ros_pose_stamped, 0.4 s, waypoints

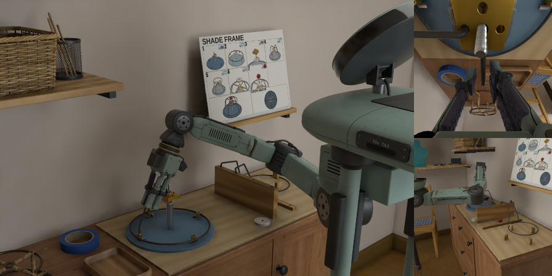R 670 316 131, -5 45 -89, -99 -13 -1, 22. Camera -608 977 761, 79 -53 -29, -56 -83 1
pose: {position: {x: 0.6695, y: 0.3164, z: 0.1306}, orientation: {x: -0.732, y: 0.640, z: 0.172, w: 0.158}}
gripper: {position: 0.0220}

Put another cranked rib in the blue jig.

pose: {position: {x: 0.6693, y: 0.3124, z: 0.1547}, orientation: {x: -0.736, y: 0.636, z: 0.171, w: 0.157}}
